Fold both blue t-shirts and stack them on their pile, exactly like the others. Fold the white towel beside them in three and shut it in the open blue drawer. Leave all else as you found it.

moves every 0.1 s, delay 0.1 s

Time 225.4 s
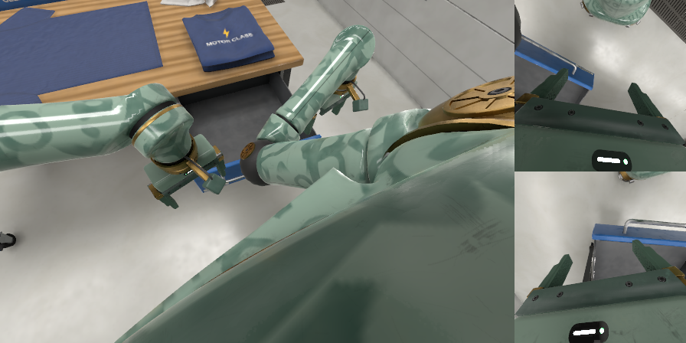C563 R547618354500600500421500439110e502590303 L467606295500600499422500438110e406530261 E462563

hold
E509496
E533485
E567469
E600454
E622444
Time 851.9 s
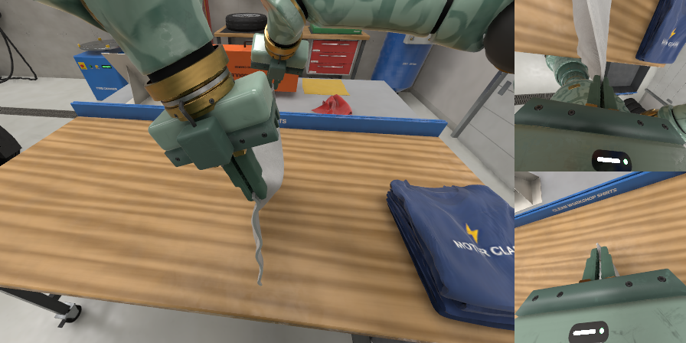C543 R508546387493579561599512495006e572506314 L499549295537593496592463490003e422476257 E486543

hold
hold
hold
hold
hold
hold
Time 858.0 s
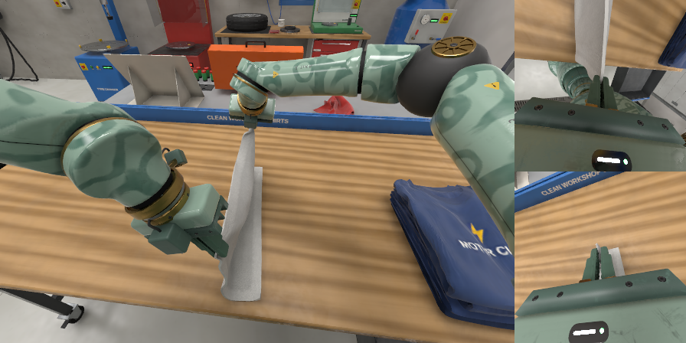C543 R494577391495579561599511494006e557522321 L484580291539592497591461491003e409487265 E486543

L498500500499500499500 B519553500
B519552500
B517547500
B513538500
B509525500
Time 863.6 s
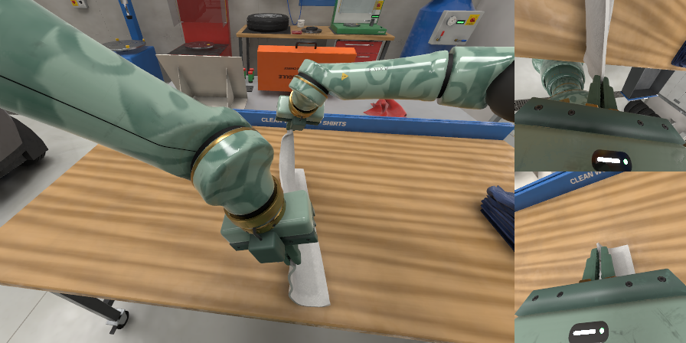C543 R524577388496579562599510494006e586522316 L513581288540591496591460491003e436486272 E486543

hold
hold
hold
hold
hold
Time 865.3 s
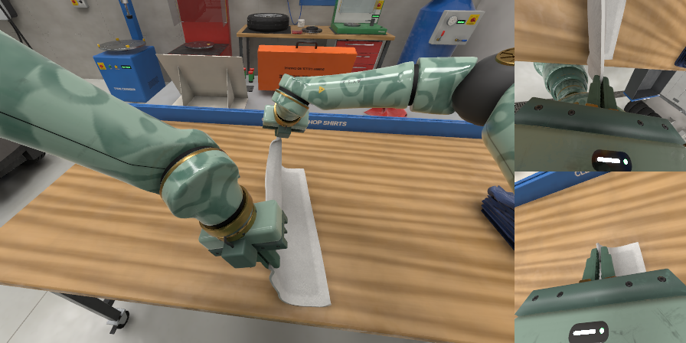C543 R513585389496578563599510494006e575526320 L503588290543590496590457491003e427490274 E486543

R475517502501501499500 L476517502499500499500
R476516502502501499500 L476517502499500498500
R479517502 L478518502
R481518501502500500500 L481519502500500499500
R482518501 L482519501500500499500
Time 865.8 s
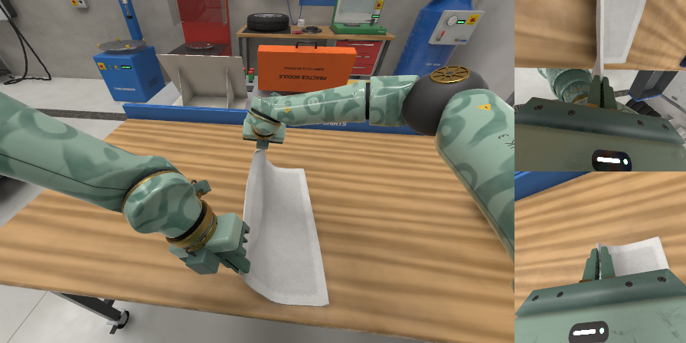C543 R502594391498577564599509493006e564532322 L492597290546589495588454491003e419496276 E486543

R482519501501500499500 L482519501500500498500
R481519501501500499500 L481519502
R481519501502500499500 L481520502500499499500
R482518501 L482520502500499498500
R482518501502500499500 L482519502500500498500
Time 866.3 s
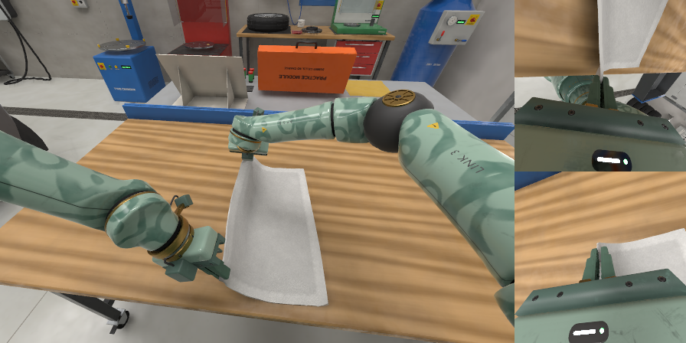C543 R491604392499575566599507493006e552540323 L482608291548588495587452492003e410505278 E486543

R481519501 L481520502500500498500
R480521501 L480522502500500498500
R480521501502500500500 L480523502500500498500
R480520501 L480522502500500498500
R481519501 L481521502500500497500
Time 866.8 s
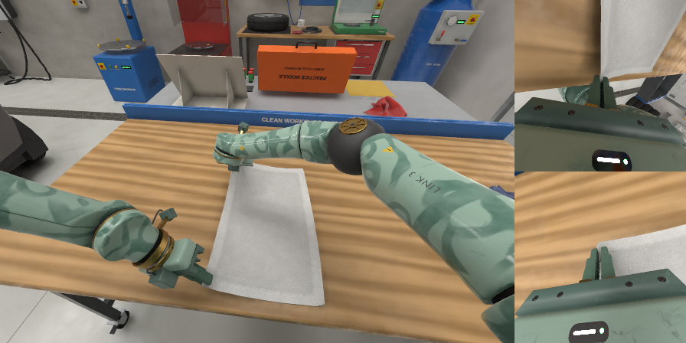C543 R481616393500574568600506493006e538550320 L471620293552585495585448492003e398518277 E486543

R483517501 L484518502500500496500
R490511500 L490511501
R497503499
hold
hold
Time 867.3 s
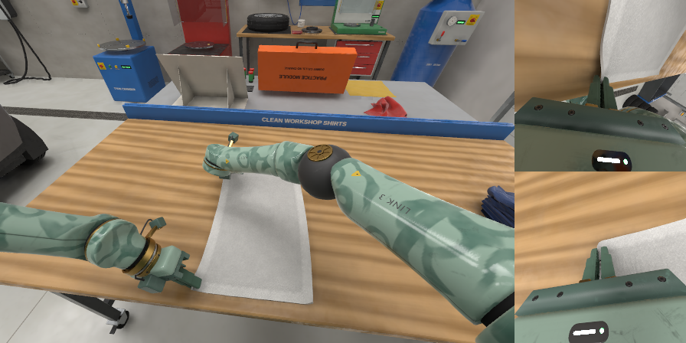C543 R474623393500573568600506493006e528557315 L464627293556583494583444492003e390529273 E486543

hold
R499499500500501499504 L499499499500500500506
R499499500500501499512 L499499499500500500513e496504497
R498499499 Le493506495
R498498499 L497499500500499499500
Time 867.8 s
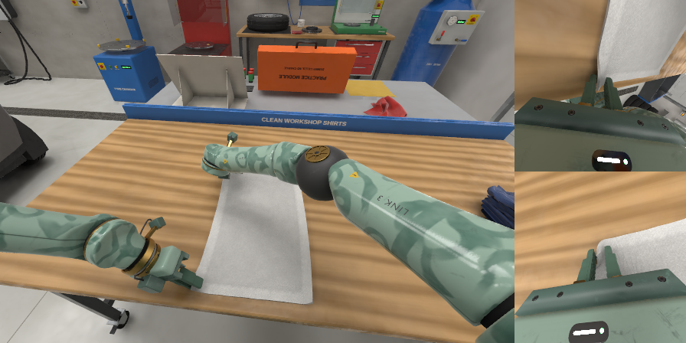C543 R474623393501573568600506492018e526558314 L464627293555583494583444492016e389529273 E486543

R492495498501499501500 L487498501e486508487
R487490496502498502507 L478496502501501501508e478509479
R494479490499495500500 L481486503503504506500e485496484
R506468483495492496505 L489474504505508511506e498480494
R514462480493491495500 L495467506507510514500e505472499
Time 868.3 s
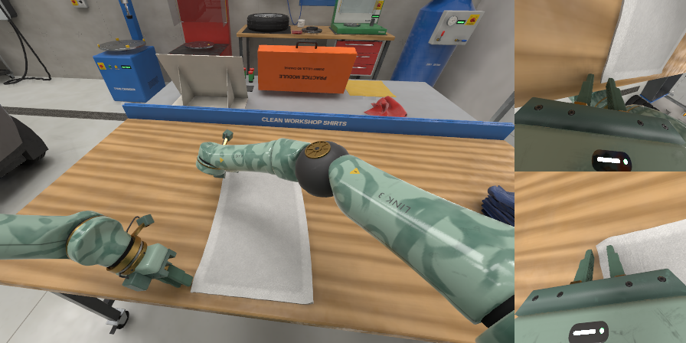C543 R471618391498573568600506496025e529554316 L457624294553585495584447489024e382531265 E486543

R514464479493490494500 L496469505507510513500e503477498
R514476478493488494500e528469509 L494478503505510510500e501489498
R515488477493486493503 L493488502503510506503e499497498
R518493476494484493500 L495492502502510504500e501496500
R518493475494484494500 L495492501502509504500e503493501
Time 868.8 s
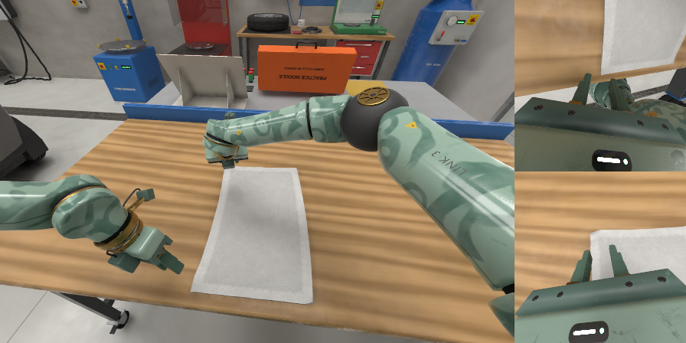C543 R478603378493581558598495520033e547534322 L453611297534594496588466467033e383522264 E486543

R518494475494484494500 L495492501502509505500e504493502
R517494476494484493500 L494493501502509505500e503492502
R517494476494484493500 L494493502502509504500
R518493475494484493504 L494492502502510504504
R518493475493484494500 L494492502502510504500
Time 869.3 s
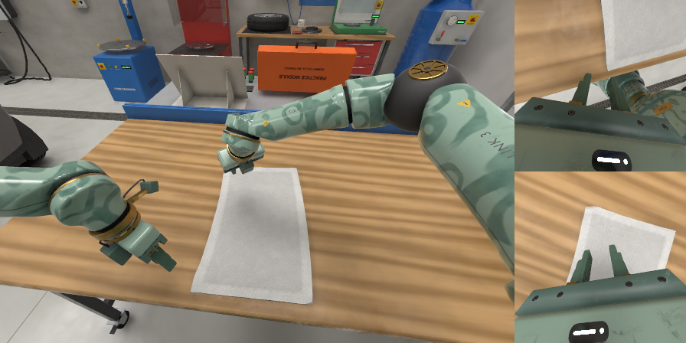C543 R486600367487587548588487546033e558528322 L450608298527596494584474452033e384519265 E486543

R518494475493484494500 L494492501503509504500
R518494475494484493500 L494492501503509505500
R518493475494484493500 L494493501502509505500
R518493475494483494500 L495492502502509504500
R518493476494484494504 L495492502502509504503
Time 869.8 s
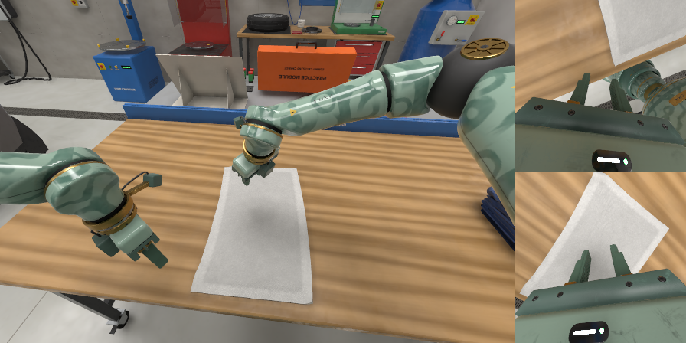C543 R495597354486593535569484571037e569522320 L447604299518598495576483437037e386514265 E486543

R518493476494484493500 L494492502502509505500
R518493475494484493500 L494493502502509504503
R518493475494484493500 L494492502502509504500
R518493476494484494500 L494492502503509505500
R518492476494484494500 L494492501503510505500
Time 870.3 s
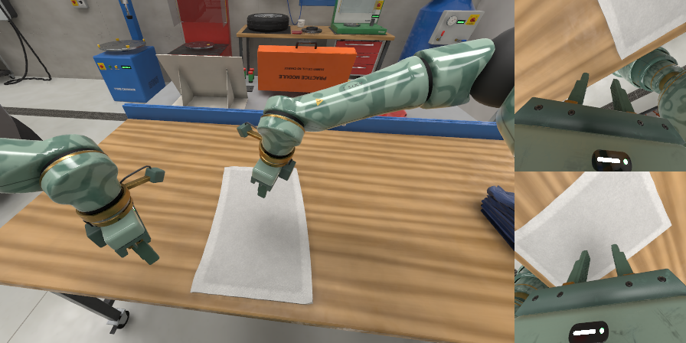C543 R505594341489597522542484589041e578517317 L444600300510599496564491424041e388510264 E486543

R519493476494484493503 L494492501502510504503
R519493476494484493500 L494492502502509504500
R517493478494485494500 L494493502502508504500
R511495485496491496500 L497496501501505503500
hold
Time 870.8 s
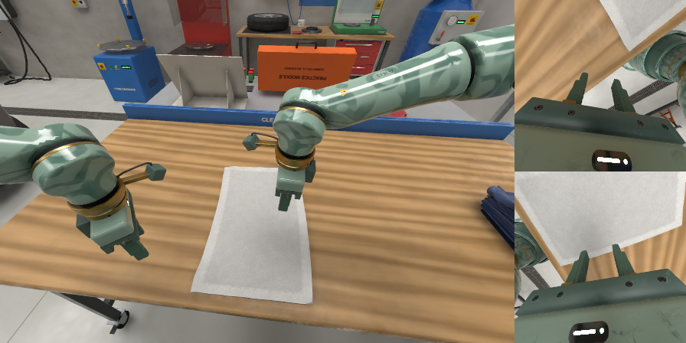C543 R514590328496599510512491599044e584512313 L440596301501600500551499414044e389505263 E486543

L500499500
hold
B500500499
B497503491
B492509475
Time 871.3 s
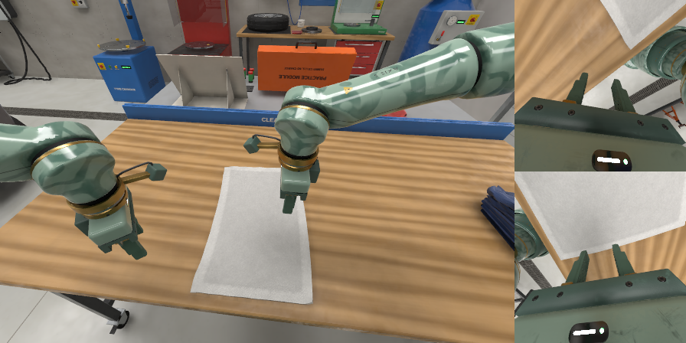C543 R515590327498600509510492599044e584512313 L440595302500600500549500413044e390505263 E486543

B488516458
B484522445
B482525437
B481525435
B483523438
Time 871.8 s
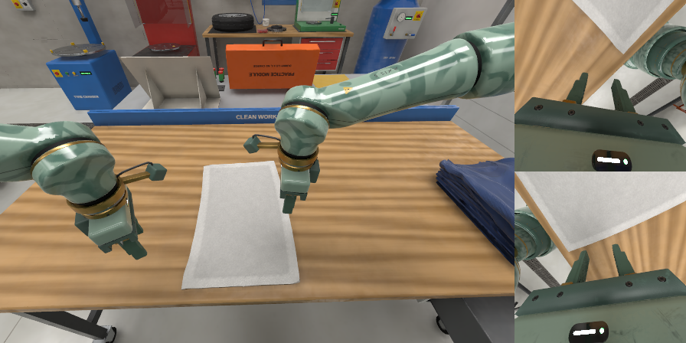C543 R515590327498600508510492599044e584512313 L440595302500600500549500413044e390505263 E486543

B485520447
B489515460
B493509477
hold
hold
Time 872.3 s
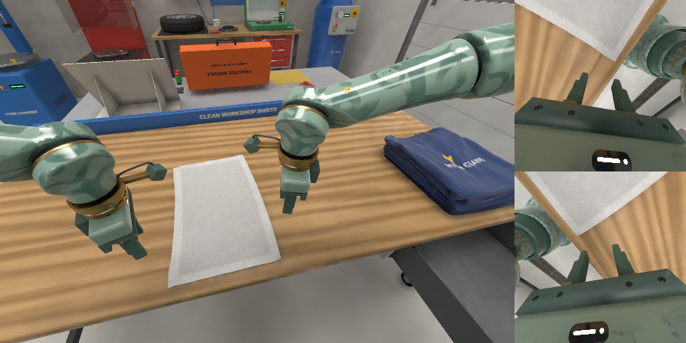C543 R515590327498600509510492599044e584512313 L440595302500600500549500413044e390505263 E486543

hold
hold
hold
E506503
E525511
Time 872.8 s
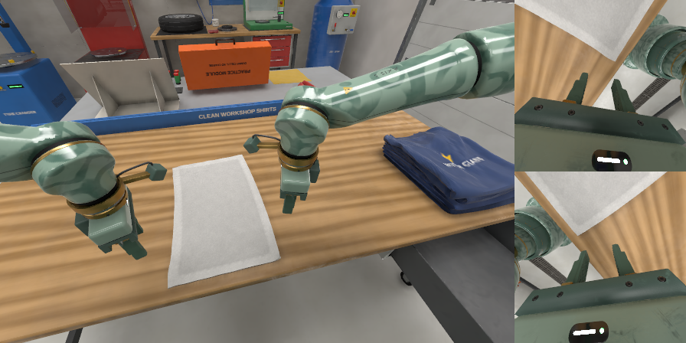C543 R515590327498600509510492599044e584512313 L440595302500600500549500413044e390505263 E486543

E547519
E558523
E548519
hold
hold
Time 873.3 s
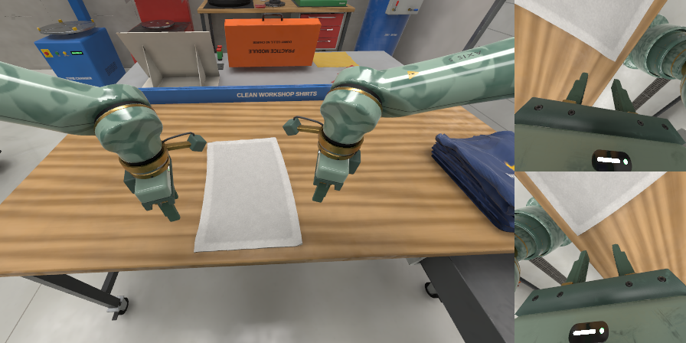C548 R535588323500600509530492595044e599510295 L456594313500600500530500405044e399503286 E498548

hold
hold
hold
hold
R497508496499497500500 L503507497500502500500e501509505
R494517493499494500500 L507515495500505500500e501518510
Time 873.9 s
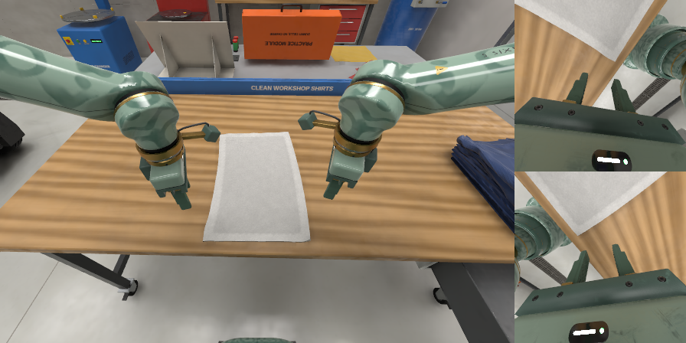C549 R539588321500600509534492594044e602510291 L460594315500600500526500403044e401503291 E500549

R491524490498492500500 L509522494500507500500
R490527488498491500500 L510526494500508500500
R489531487498489500500 L511529492500508500500
R488532486497489500500 L513529492500509500500
R488531487497489499500 L513529492500509500500
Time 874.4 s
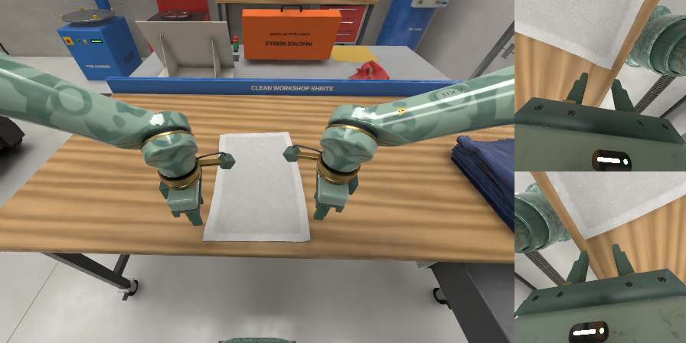C549 R533603316500600505517495598044e597517296 L465607312500600500512500401044e405512297 E500549

R489529488498490500500 L511527492501508500500
R491525489498492500500 L509523493501507500500
R493519491498493500500 L508518495500506499500
R496510495 L504510497
R498503498
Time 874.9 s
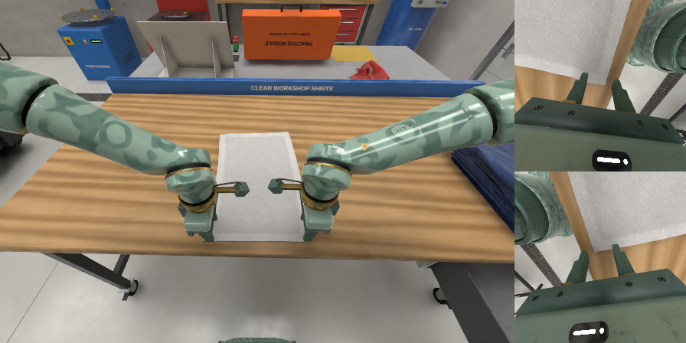C549 R528617310500600500501500600044e590525302 L470620308500600500499500400044e413520303 E500549

hold
hold
R499505500 L500505501
R498511500 L499511501
R498514500 L498514501e497517502
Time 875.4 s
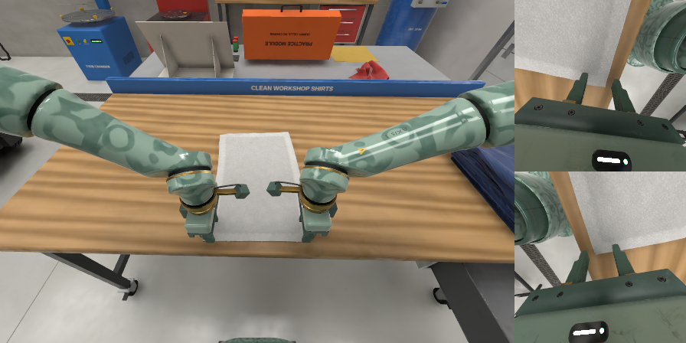C549 R528619310500600500501500600044e589527302 L470622309500600500499500400044e413521303 E500549

R498513500 L497513501501500501500e497517502
R499508500 L498508501
hold
hold
hold
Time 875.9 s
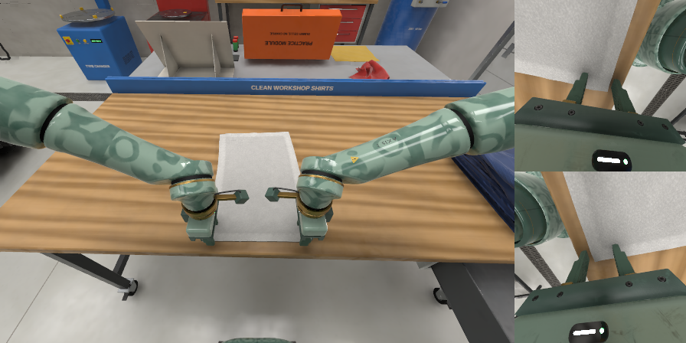C549 R527623310500600500502500600044e588530303 L470626309499600500499500400044e412527304 E500549

hold
R500500500 L500501500
R500501500 L500502499
L500502499
R500501499 L500502499
L500503500
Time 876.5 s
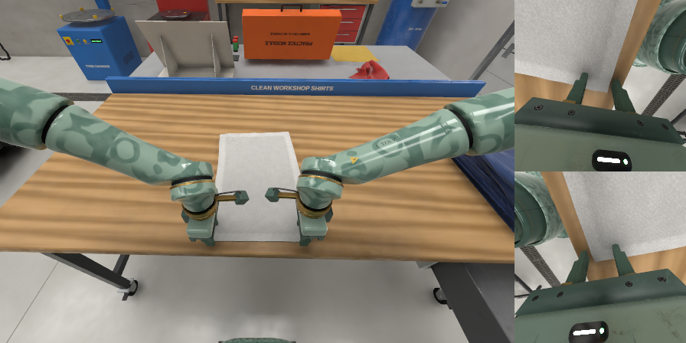C549 R527623310500600500501500600044e588530303 L470627309499600500499500400044e413527304 E500549

R500501500 L500503500
R500501500
L500503499
hold
hold
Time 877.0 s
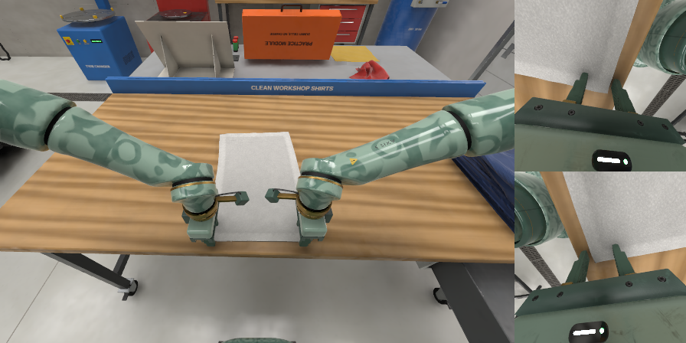C549 R527624310500600500501500600044e588531304 L470628309499600501499501400044e413528304 E500549

hold
hold
R500501500
L500502500
R500501500
hold
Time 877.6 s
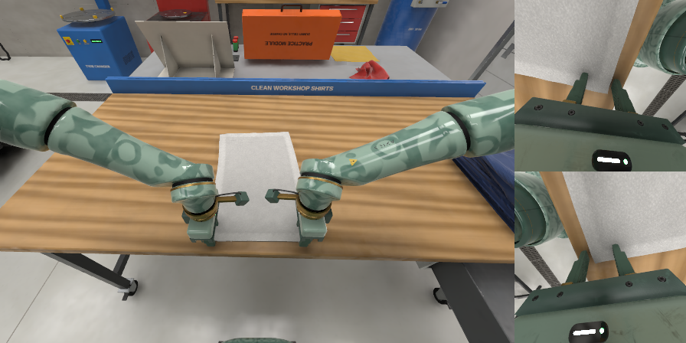C549 R527624310500600500501500600044e588531304 L470628309499600501499501400044e413528305 E500549

R500501500
R500501500
R500501500
R500501500
hold
hold
R500501500
hold
hold
R500502500
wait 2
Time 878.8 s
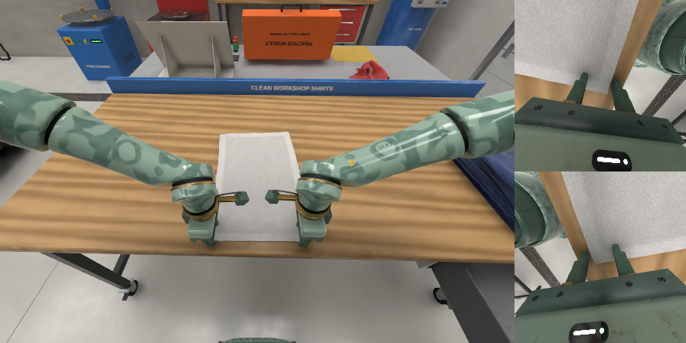C549 R527625310500600501502499600043e587532304 L470628309499600501499501400044e413528305 E500549

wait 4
R500501500499500500494 L500503499499501500491
hold
R500502499 L500502499499500500500
R500502499
R500502499500500500492 L500503499499500500495
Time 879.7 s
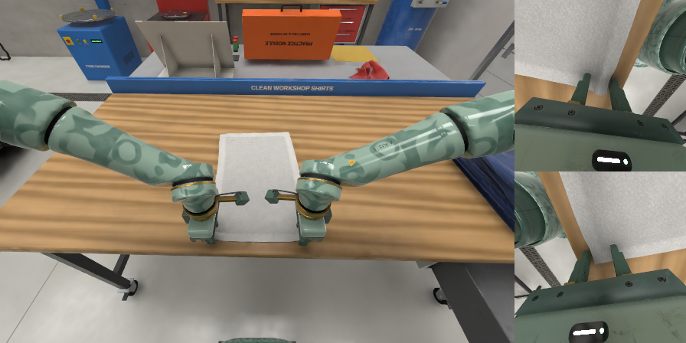C549 R527625310500600500502500600038e587532304 L470628309499600501499501400035e413528305 E500549

hold
L499502498
hold
R500502499499499500494 L500502499499500500493
hold
R500501498499500500500 L500503498
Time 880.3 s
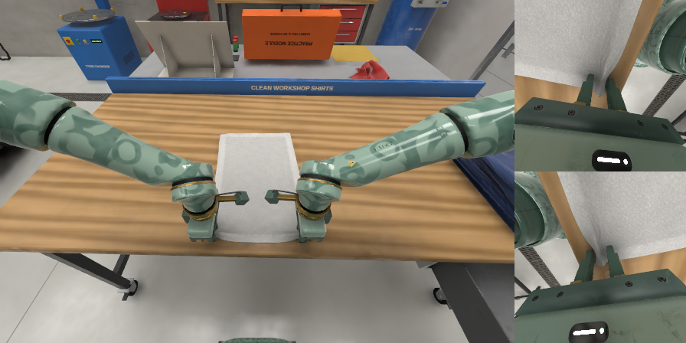C549 R527625311500600501501499600024e587532304 L470628309499600501499501400024e413528304 E500549

hold
R500502499499500500493 L500502498499500500493
hold
hold
hold
R500502499500500500494 L499503499500500500494
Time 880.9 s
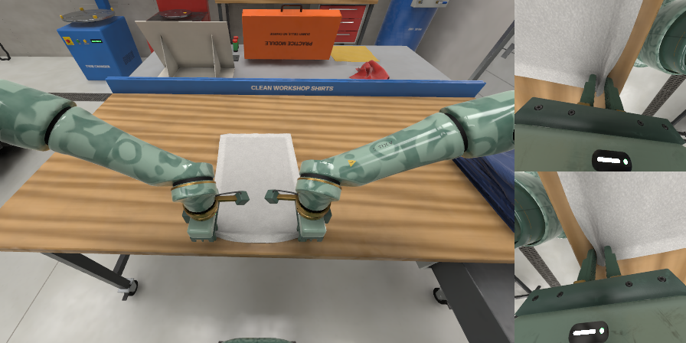C549 R527625311500600500501500600017e587532304 L470628309499600501499501400017e413528305 E500549

hold
L499502498
hold
R501502498499500500496 L499502499499500500495
hold
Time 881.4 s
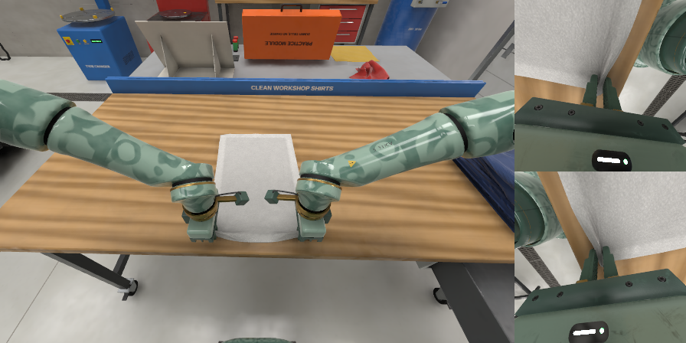C549 R527625311500600501501499600007e587532304 L470628309500600501499501400007e412528304 E500549

L500503499
R500502499
hold
hold
L500502499
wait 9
L500503500
hold
L500502499
hold
hold
hold
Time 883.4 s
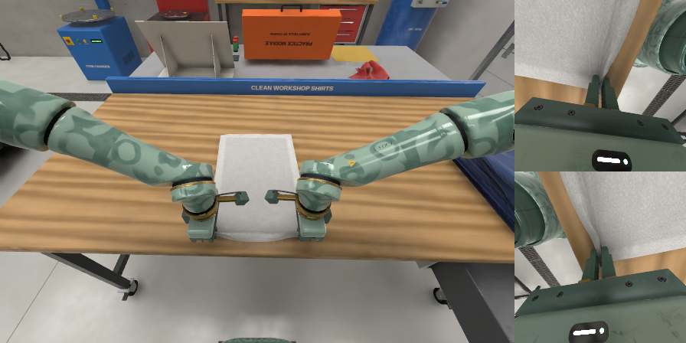C549 R527625311500600501501499600007e587532304 L470628309500600501499501400007e413528305 E500549

hold
hold
hold
hold
hold
hold
hold
L500503500
hold
hold
L500502499
hold
hold
hold
hold
hold
L500503500
hold
hold
L500502500
hold
hold
hold
hold
hold
hold
hold
L500503500
hold
L500502500
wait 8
R501496496 L499498497
R501491493 L499494494
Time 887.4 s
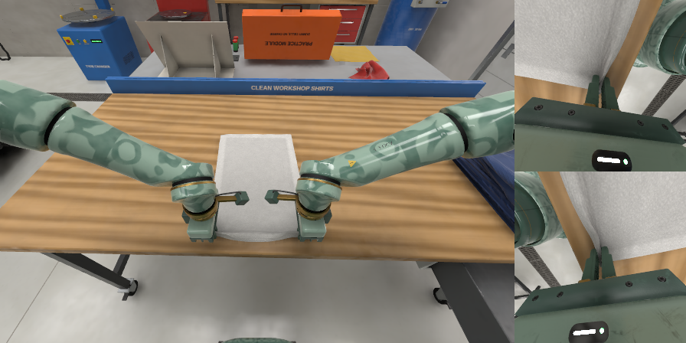C549 R527625310500600501501499600007e587532304 L470627309500600501499501400006e413528304 E500549

R500488493 L499491493499501500500
R500487492499501500500 L499490493499501500490
R500491487 L499492489
R500496483 L499496484
R500498481 L499498482
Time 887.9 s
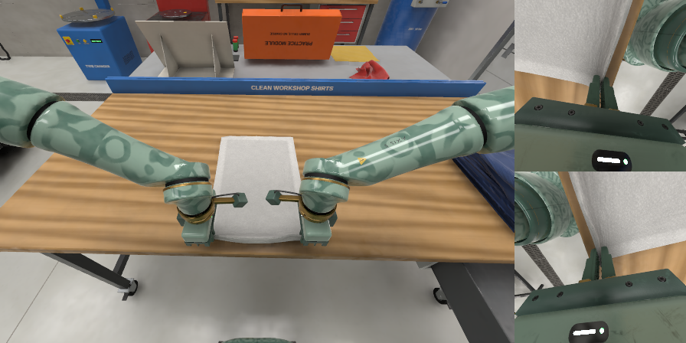C549 R527620305500600499502501600006e589528303 L469623304500600500498500400004e411525303 E500549

R500498480 L499498481
R500497480 L500498481
R500497480 L500499482
R500498481 L500499482
R500499482 L500499483
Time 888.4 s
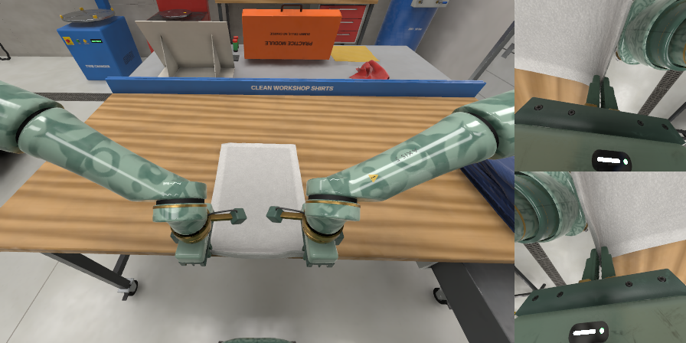C549 R527619295500600500502500600006e589528303 L469622295500600500498500400004e411525303 E500549

R500499488 L500499489
hold
hold
hold
hold
L499499499
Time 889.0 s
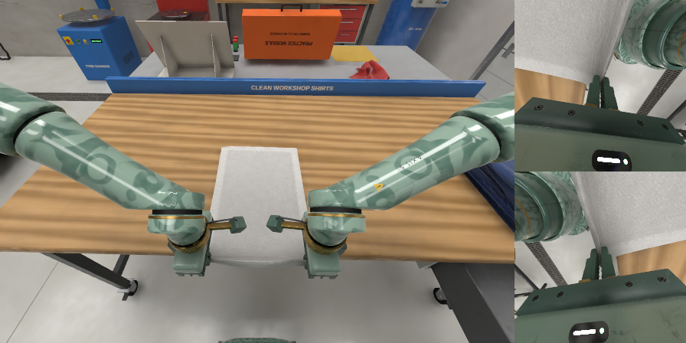C549 R527619291500600499502501600006e589529303 L469622291500600500498500400004e411525303 E500549

hold
hold
hold
R501492505 L501492504
R501485510 L501484509
R501483512 L501481512
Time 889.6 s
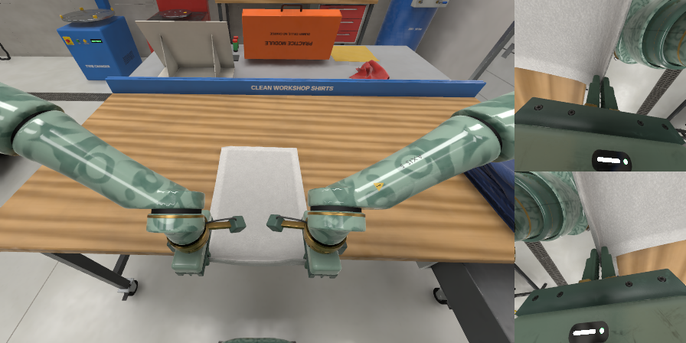C549 R527617291500600499502501600006e589528302 L469621291500600500498500400004e411524303 E500549

R501484512500499499500 L501481512
R501483513 L501481512500499500500
R501484513 L500482512e497485495
R501488516499500500500 L500486515499500500500
R501491519498500500500 L501490518497500500500
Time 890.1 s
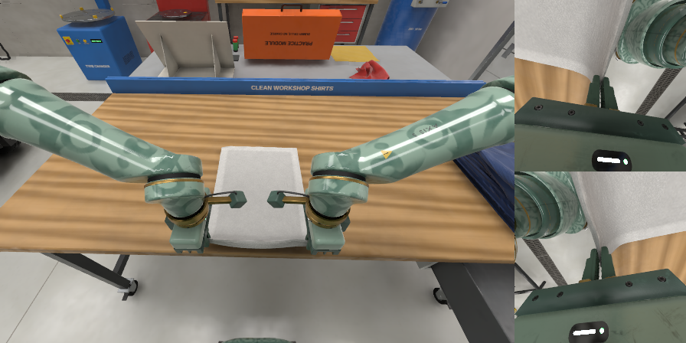C549 R528608298500600499501501600006e592521300 L470611298500600500499500400004e408516300 E500549

R501493521497500500500 L501493520497500500500
R501494522496500500500 L501493521497500500500
R501494521497500500500e498496500 L501492521497500500500
R501494521497500500500e496497501 L501492520497500500500
R500494521497500500500e497497501 L500493520496500500500
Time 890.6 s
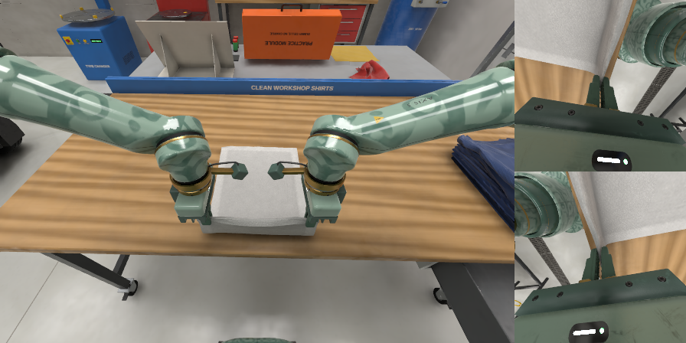C549 R528604310500600494501506600006e592519300 L470606309500600494499494400004e408515300 E500549

R500495521496500500500 L500494520496500500500
R501499521496500500500 L501499521496500500500
R501504520495500500500 L501504522495500500500
R501506520494500500500 L501506522494500500500
R500506520494500500500 L501506522494500500500
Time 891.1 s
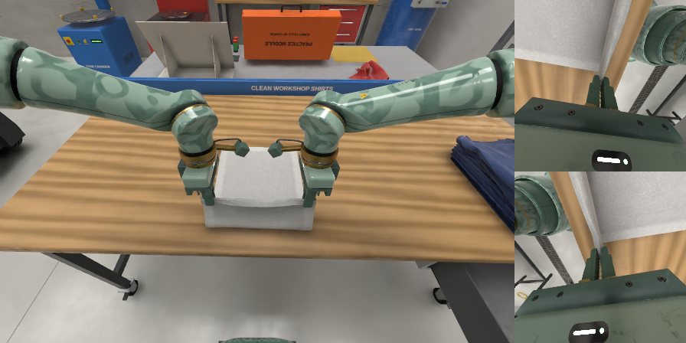C549 R529604321500599486501514599006e588521302 L470606321500599486499486401004e412517302 E500549

R500506520495500500500 L500506522494500500500
R501506520495500500500 L500507522494500501500
R501511519493500500500 L501512521493500501500
R501516518492500500500 L501517520492500500500
R501518518492500500500 L500520519492500500500
